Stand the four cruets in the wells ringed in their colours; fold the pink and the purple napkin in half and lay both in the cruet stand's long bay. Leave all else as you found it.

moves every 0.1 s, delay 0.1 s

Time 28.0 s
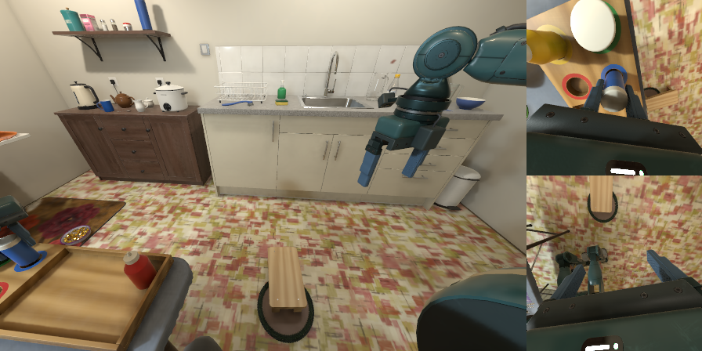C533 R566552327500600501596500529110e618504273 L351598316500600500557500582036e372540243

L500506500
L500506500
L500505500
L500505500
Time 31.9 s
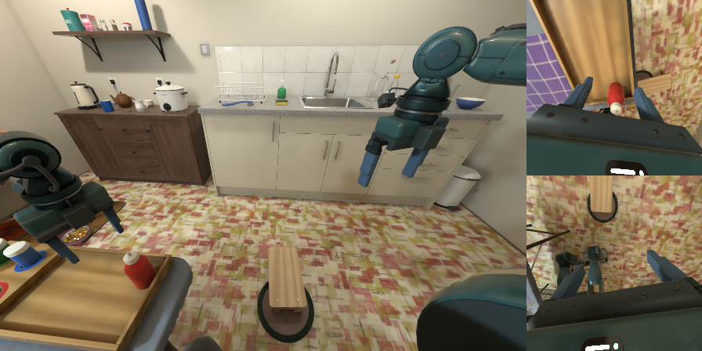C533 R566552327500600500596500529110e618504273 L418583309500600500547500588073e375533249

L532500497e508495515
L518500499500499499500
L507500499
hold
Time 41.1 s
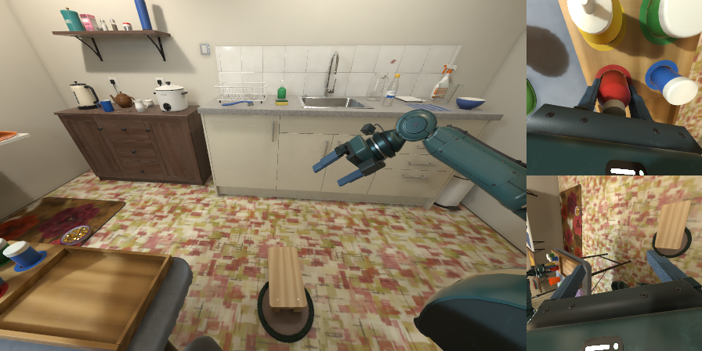C533 R541568356433570523574561530110e618559290 L349604294500600500546500589047e367541221

R435500511507485507500e462522539
R434499507506483503500e456514541
R433500502505481499500e451508541
R434502497504479496500e448500539
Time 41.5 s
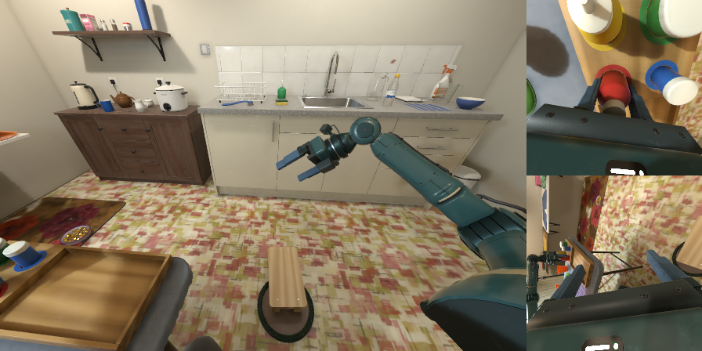C533 R513568360423563512559562551110e599566307 L349604294500600500546500589047e367541221

R436504492503479494500e446494535
R438505489502480492500e444488531
R440507486501481490500e443483526
R444508483501483488500e443480521
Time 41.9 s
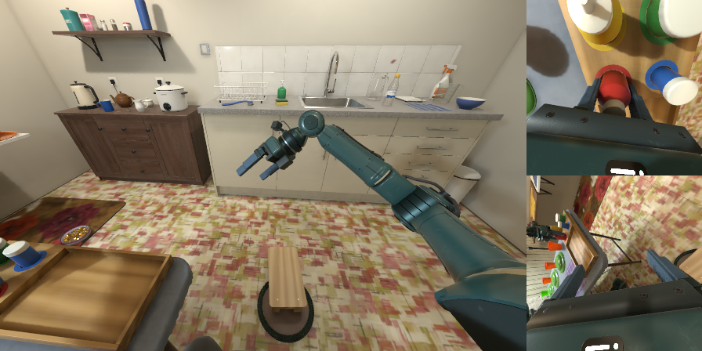C533 R485570357430571491546555570110e575561321 L349604294500600500546500589047e367541221

R449508481501485487500e445478515
R455507480502486486500e447475510
R460506481504487485500e449473505
R466504482505488485500e450472501
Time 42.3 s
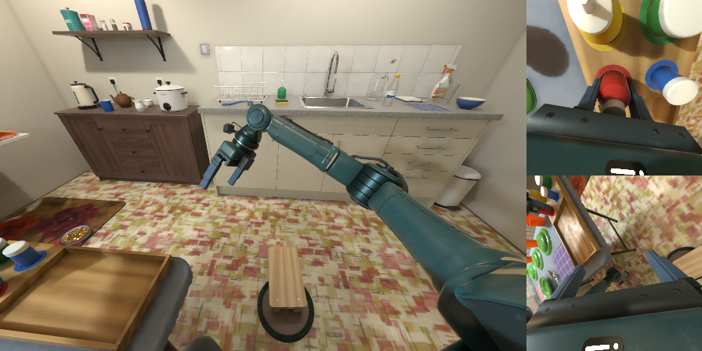C533 R464573348449583479539544581110e552550326 L349604294500600500546500589047e367541221

R471502484506490485500e453472497
R476500486507491485500e456473494
R480499488508492486500e462476490
R483498490508494487500e466477488
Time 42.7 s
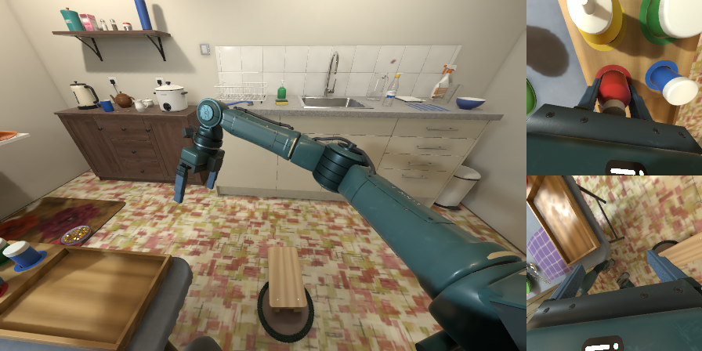C533 R452575342472594481534528590110e533540323 L349604294500600500546500589047e367541221

R486496492508495488500e468479487
R489494494508496490500e472481488
R492495495508496491500e478484488
R494495497507497492500e482486488
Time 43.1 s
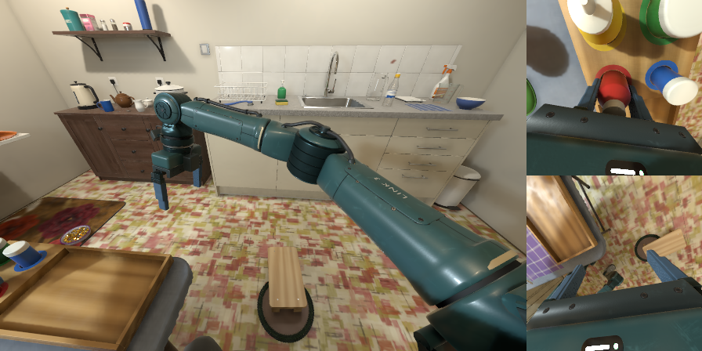C533 R446573339490599491531512594110e521531318 L349604294500600500546500589047e367541221

R495494497505498494500
R496495498504499495500
R497497499503499497500
R498498499502499498500
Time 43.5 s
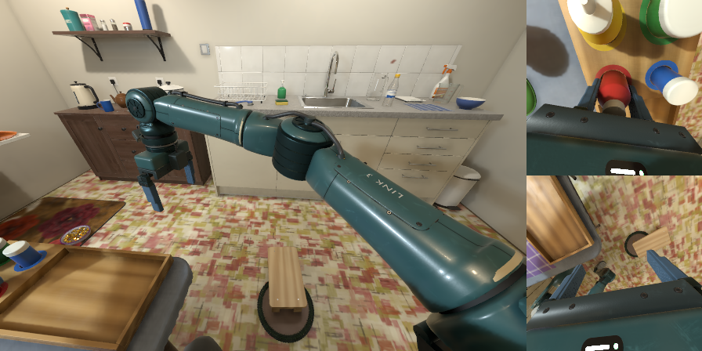C533 R444571337499600498529502596110e515528314 L349604294500600500546500589047e367541221

hold
hold
hold
L500500500499500500522
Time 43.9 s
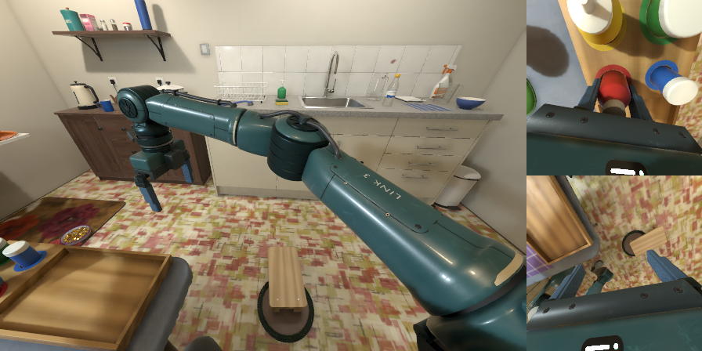C533 R444570337500600500528500596110e514527314 L349604294500600500546500589047e367541221

hold
L500500500500500500500
hold
hold
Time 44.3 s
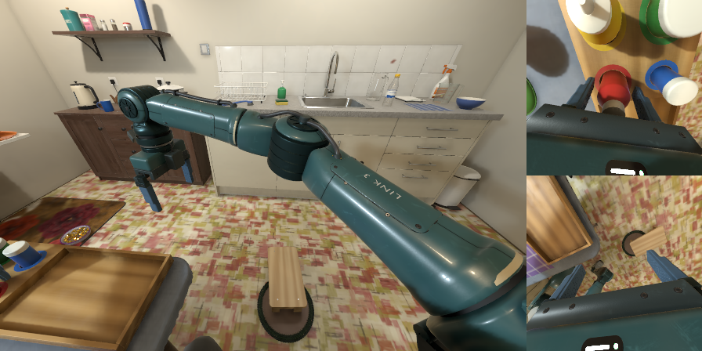C533 R444570337500600500528500596110e514527314 L349604294500600500546500589069e367541221

hold
R500500500500500500460 L500495500
R500501500500500500460 L500484500
R500502500500500500460 L501470501
R500503500501500500460 L503457503
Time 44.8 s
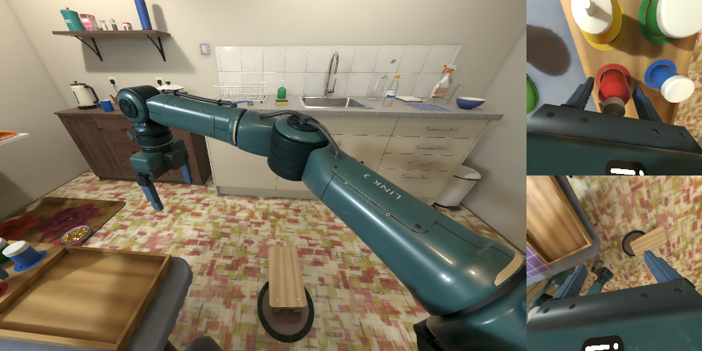C533 R444571337500600500528500596092e514528314 L349599294500600500546500589069e367540221

R500503500501500500460 L507451508500500500475
R500504500500500500465 L516455519500498500500
R500504500 L525466530500497500500
R500505500 L532480538499496500500
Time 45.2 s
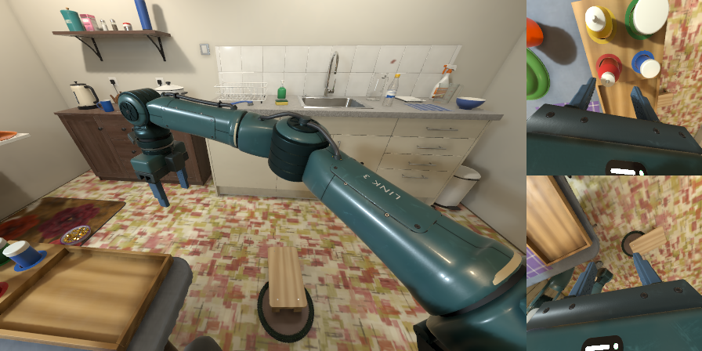C533 R444572337500600500528500596056e515528314 L354580300500600500544500590054e368535228

R500505500 L536492542499496500500e510489539
R500505500 L537499544500496500500
R500504500 L536499543501496500500
R500504500 L537500543500496500500
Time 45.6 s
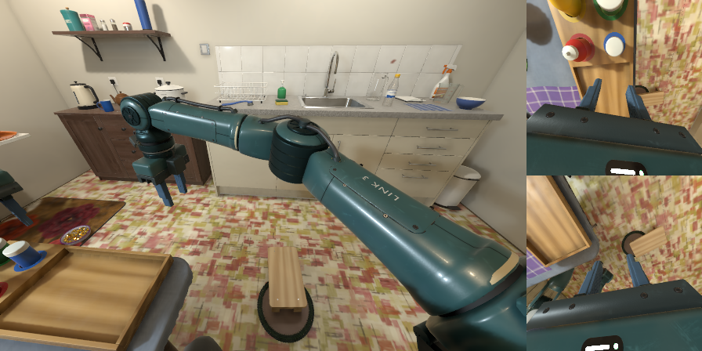C533 R444574337500600500528500596044e515530315 L369577317500600499539501592044e373532245

R500504500 L537500544500496500500
R500503500 L537501544501496500500
R500502500 L536500543501496501500
R500502500 L535499541500496501500
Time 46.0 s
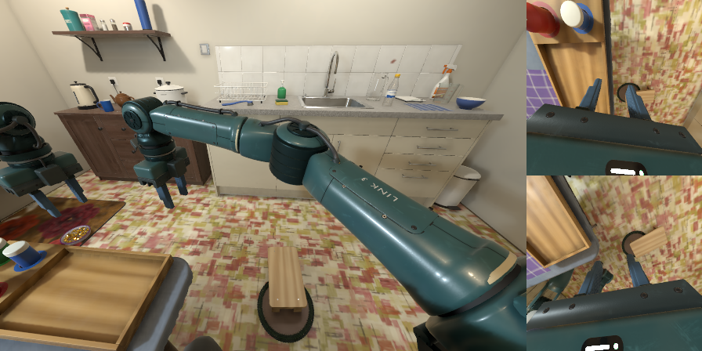C533 R444576337500600500528500596044e515530315 L385577336500600499533500594044e384531264

R500502500 L531500536500497500500
R500502500 L524500528501497500500
R500502500 L515500518
L507500508
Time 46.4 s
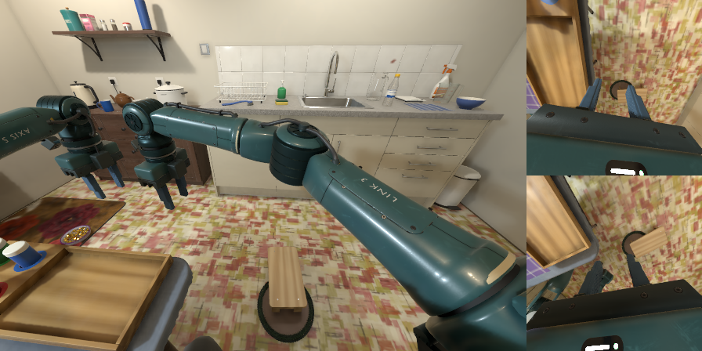C533 R444576337500600500528500596044e515531315 L398577350500600499528501596044e396530276

hold
hold
hold
B499500506
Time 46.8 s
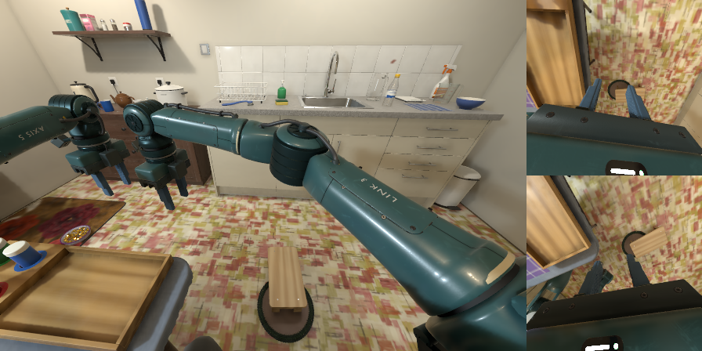C533 R444577337500600500528500596044e515531315 L399577351500600500528500596044e397530276

B496499520
B492498536
B489497550
B487496561
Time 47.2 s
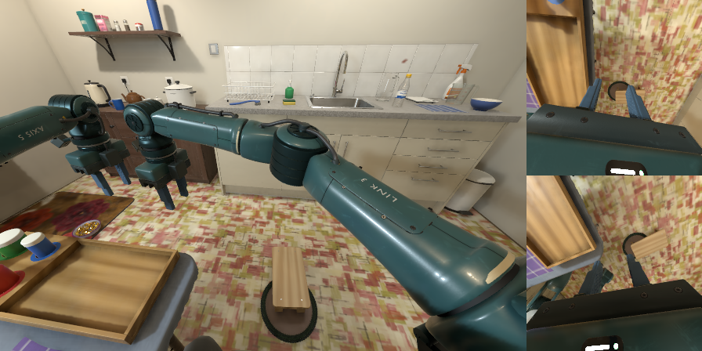C533 R444577337500600500528500596044e513531314 L398577351500600500528500596044e396530273

B485495568
B485495570
B485496569
B487496563
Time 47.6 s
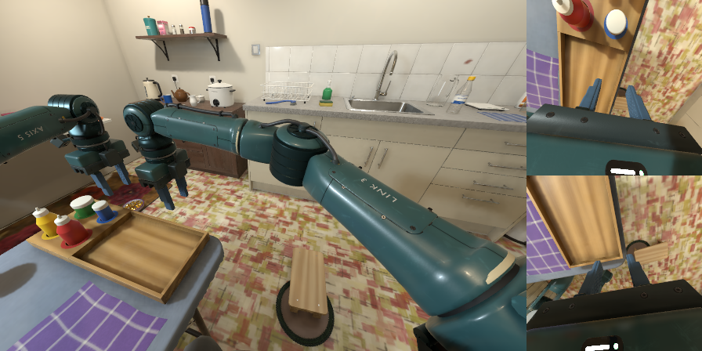C533 R444577337500600500528500596044e513531314 L398577351500600500528500596044e396530273

B489497553
B491498539
B494499524
B498500510
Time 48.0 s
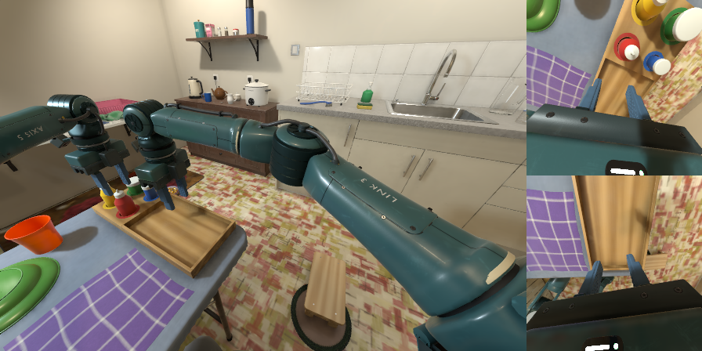C533 R444577337500600500528500596044e515531315 L399577351500600500528500596044e396530275

B501501506
R500500501500501500500 B501503511
B501505521
B500507530
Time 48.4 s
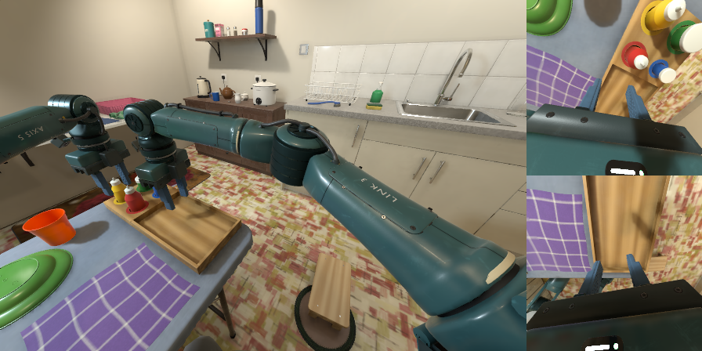C533 R444577337500600500529500596044e514531315 L398577351500600500528500596044e396530275

B501508537
B501510544
B501512551
B501513558
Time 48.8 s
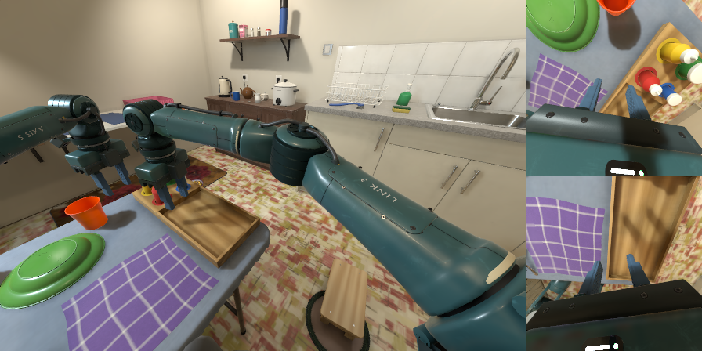C533 R444576337500600500529500596044e512531315 L398577351500600500528500596044e395530273

B501514564
B501516568
B501517572
B501518576
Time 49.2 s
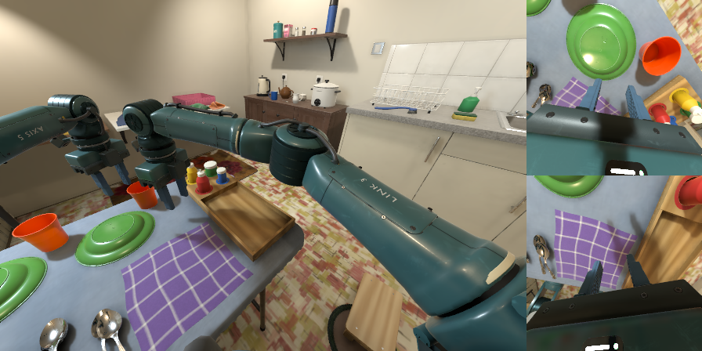C533 R444576337500600500529500596044e511531315 L398577351500600500528500596044e394530273

B501518580
B501519582
B501519584
B501519584
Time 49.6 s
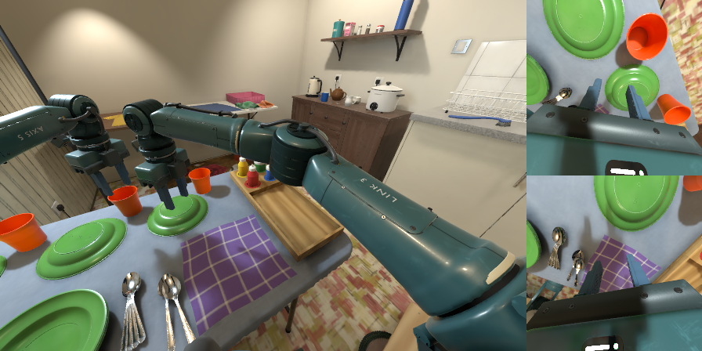C533 R444577337500600500529500596044e511531315 L398577351500600500528500596044e394530272

B501519584
B501519583
B501519581
B501518579
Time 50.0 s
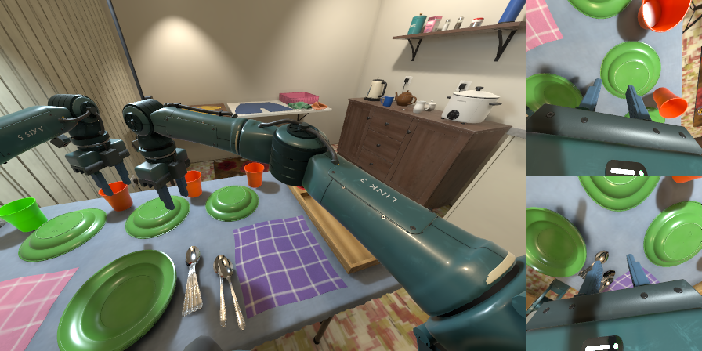C533 R444577337500600500529500596044e511531315 L398577351500600500528500596044e394530272

B501518575
B501517571
B501515567
B501513561
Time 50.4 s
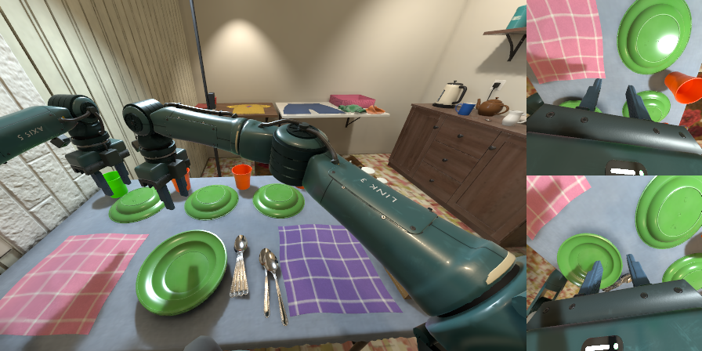C533 R444577337500600500529500596044e512531315 L399577351500600500528500596044e395530273

B501512555
B501511549
B501510542
B501508534
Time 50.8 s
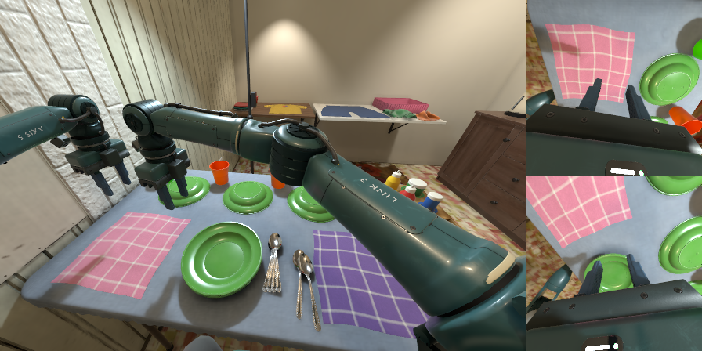C533 R444577337500600500529500596044e513531315 L399577351500600500528500596044e395530274

B501506526
B500504518
B500503510
hold
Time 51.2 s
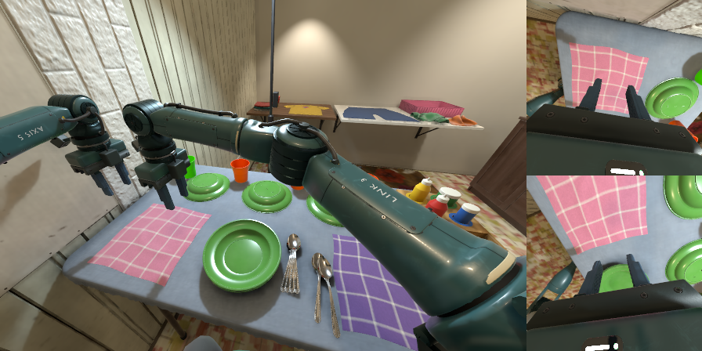C533 R444577337500600500529500596044e515531315 L399577351500600500528500596044e397530276

hold
hold
hold
hold
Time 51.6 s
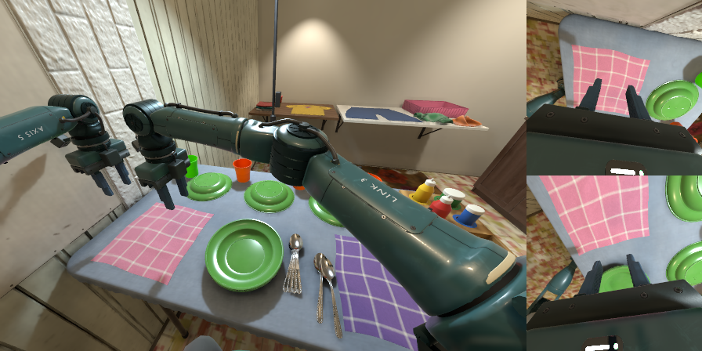C533 R444576337500600500529500596044e515531315 L398577351500600500528500596044e397530276

R498511500 L499511500
R497523499 L499523499500501500500
R495536498500501500500 L498536499
R493544497 L497544498500501500500
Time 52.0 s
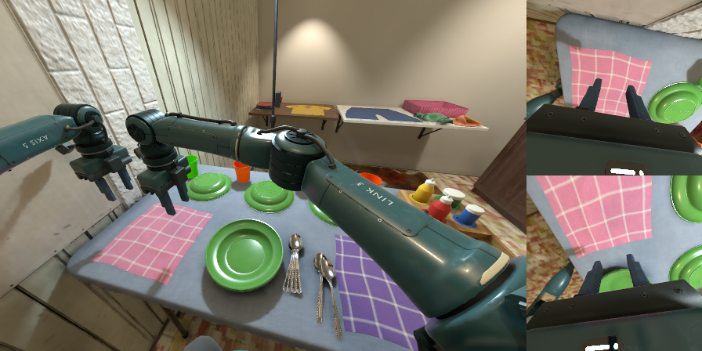C533 R443585337500600500530500595044e514536315 L398586350500600500529500596044e395534275

R492549497 L497549498500501500500
R493549498500501500500 L497549498500501500500
R495543499e493521494 L498542498500501500500
R496536498e492515495 L498535499
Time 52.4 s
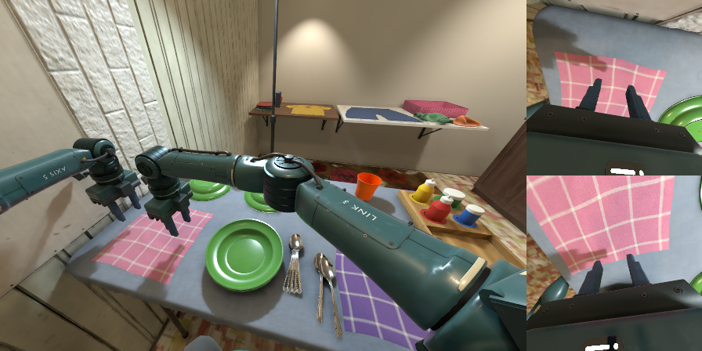C533 R440606336500600500531500595044e511547313 L397606349500600499530501595044e394544275

R497527499 L499526500501501500500
R499520500 L500520500
R500510500 L500509500
hold
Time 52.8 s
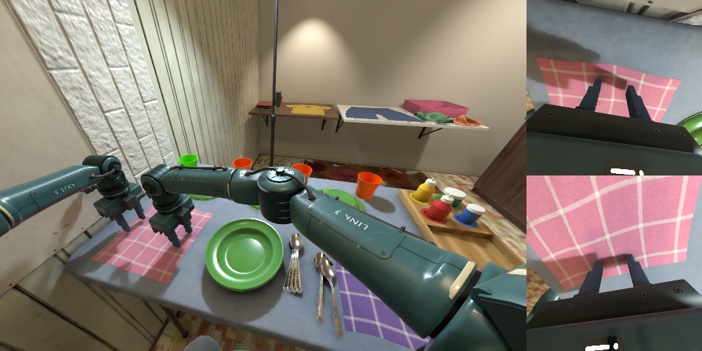C533 R439614336500600500531500595044e510550312 L397614349500600500531500595044e394548275

hold
L500500500
hold
R500501500 L500502500
R500502500 L500503500
R500503500 L500504500
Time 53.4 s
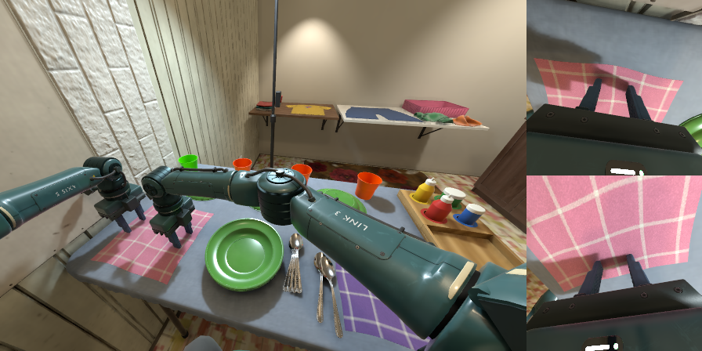C533 R439614336500600500531500595044e510550312 L397614349500600500531500595044e394548275

R500503500 L500503500
R500504500 L500503500
L500504500
L500504500
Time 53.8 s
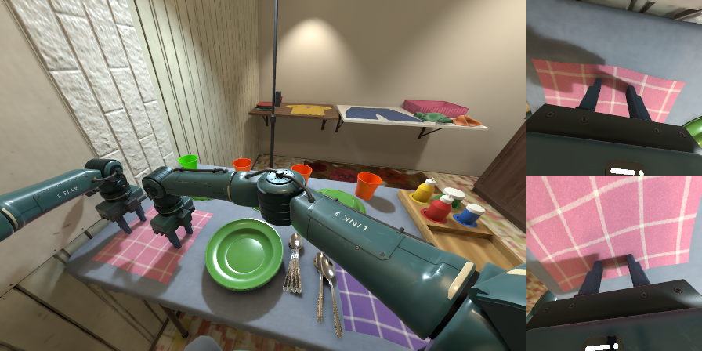C533 R439614336500600500531500595044e510550312 L397616349500600500531500595044e394549275

R500503500 L500504500
L500505501
R500504500500500500493 L500505500499500500492
L500504500
hold
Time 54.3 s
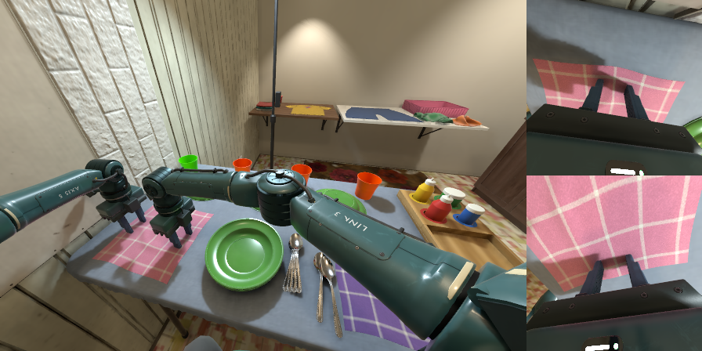C533 R439614336500600500531500595037e509551312 L397616350500600500531500595037e395549275

hold
R500503501500500499495 L499504499500500500496
hold
R500503500500500500495 L500504500499500500494
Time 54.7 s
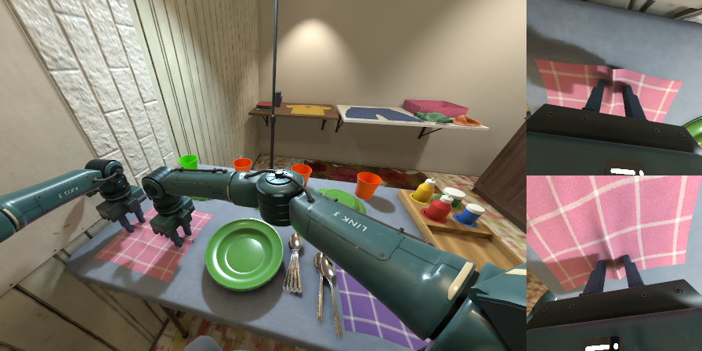C533 R439614336500600500531500595032e509550311 L397616350500600501531499595033e394549275

L500504500
R500504501
hold
R500504501500500500494 L500504500500500500495
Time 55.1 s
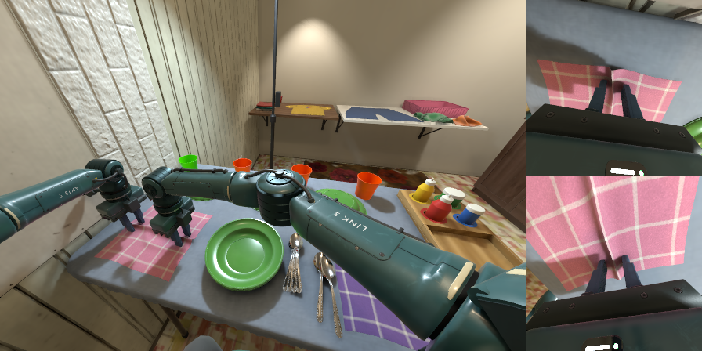C533 R439614336500600500531500595028e509551312 L397616350500600500531500595027e395549275

hold
R500503501500500500495 L500504499500500500494
hold
R500504500500500500494 L500504500499500500495
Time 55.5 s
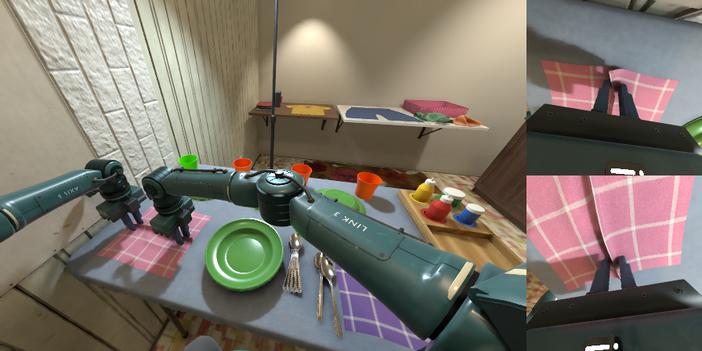C533 R439614336500600500531500595018e509550312 L397616350500600501531499595017e394549275

hold
hold
hold
R500503500500500499494 L500504500500500500494
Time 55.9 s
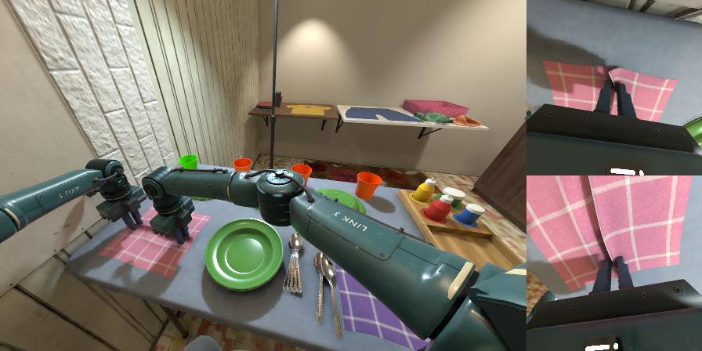C533 R439614336500600500531500595012e509551312 L397616350500600500531500595012e395549275

R500504500500500499494 L500504500500500500494
L500504499
R500504501500500500495
L500504500500500500495
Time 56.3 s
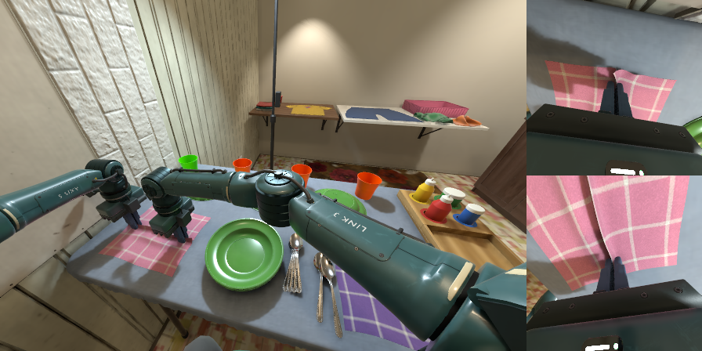C533 R439614336500600500531500595002e509551311 L397616350500600500531500595004e394549275

hold
R500503500
hold
R500504500
hold
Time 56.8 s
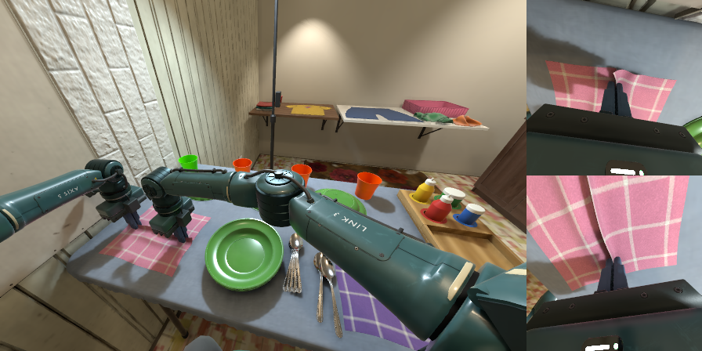C533 R439614336500600501531499595002e509551311 L397616350500600501531499595002e394549275

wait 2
R500492500499500500500 L501492500499500500500
R500478501 L501479500
R500464501 L500464500
R500457500 L500457499
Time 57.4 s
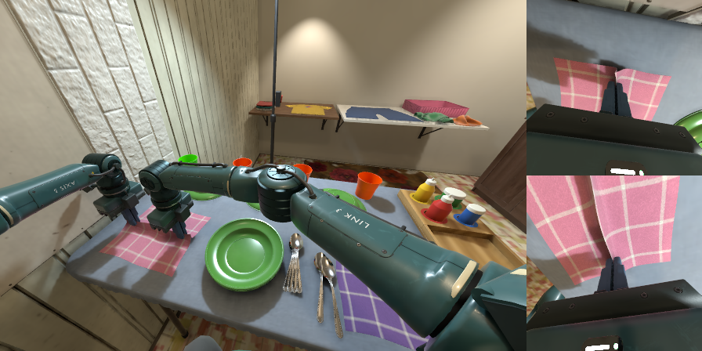C533 R439606336500600500531500595002e510546312 L397607349500600500531500595002e394545274

R500455500 L500455500
R500455500e500472499 L500455500
R500455500 L500455500
R501455499 L502455499
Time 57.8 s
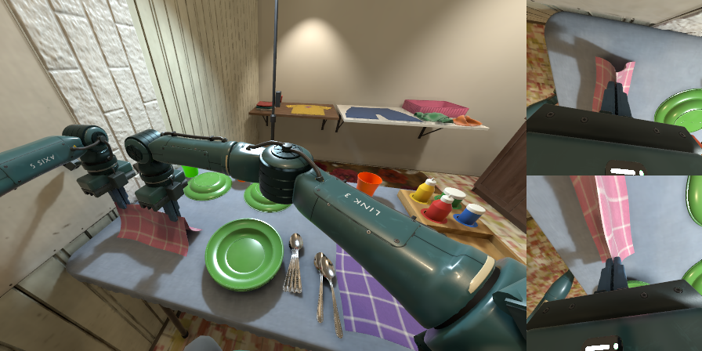C533 R439586336500600500531500595002e510535312 L397588349500600500531500595002e394536274

R505458495499501500500 L507458497500501500500
R511463490500503500500 L513463495500503500500
R516473481500509500500 L522473494499509500500
R520484473500516500500 L529484495499515500500
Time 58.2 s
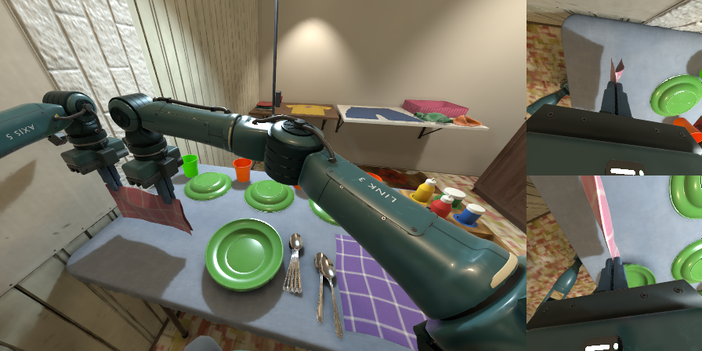C533 R443571331500600500537500593002e515528315 L403572348500600500537500593002e394529274

R523493468499519500500e530494515 L536494494500519500500
R526498466499519500500e531496514 L541499491500519500500
R527500465499519499500e528497511 L543501489500519499500
R527501465499519499500e523497508 L544501489499519499500
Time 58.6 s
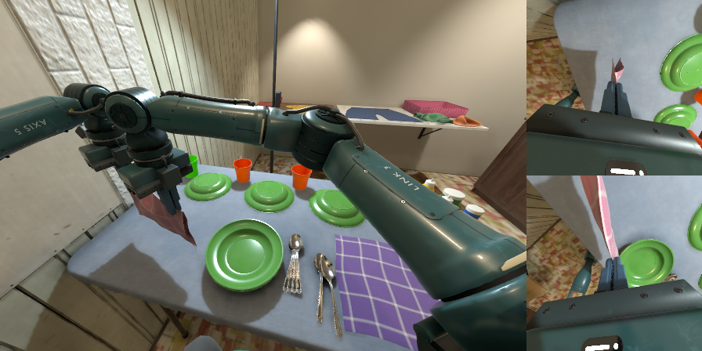C533 R454569317500600500561500579002e528526320 L419571344500600500561500579002e394528274

R524501467499519500500 L543500488499518499500
R522501469499518500500 L542500488500517500500
R517500476499513500500 L532500491500513500500
R511500484499509499500 L522500494499509500500
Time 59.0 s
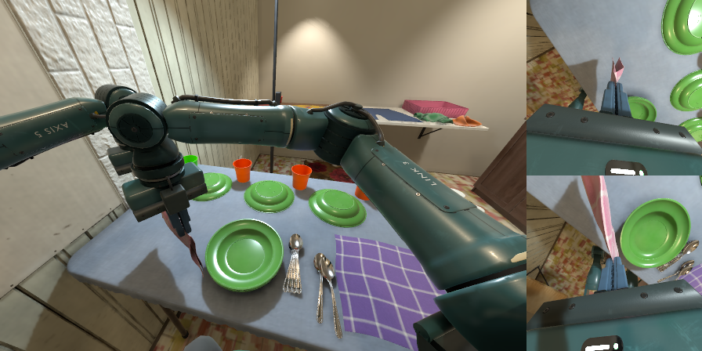C533 R463569305499600500578501563002e536525322 L436571339499600500578500562002e397528276

R506501492499505499500 L511500497
hold
L500500500
hold
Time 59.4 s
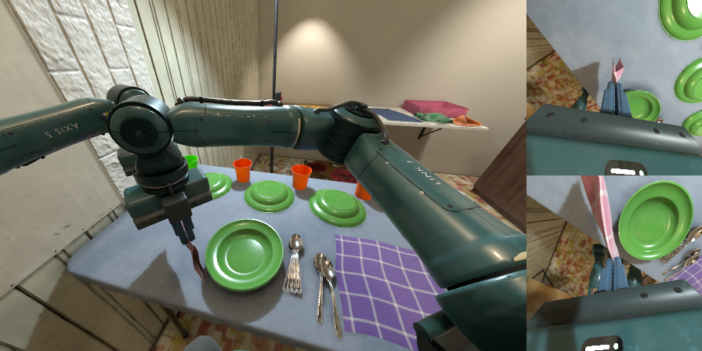C533 R465570303500600499581500559002e537525323 L439571338500600499581501559002e398528276

hold
hold
B500499497
B498495488
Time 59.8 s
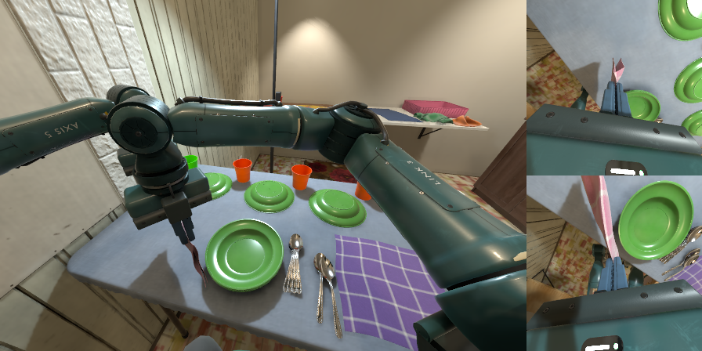C533 R465570303500600499581500559002e537525323 L439571338500600499581501559002e398528276

B495490473
B492484457
B490479444
B488476435
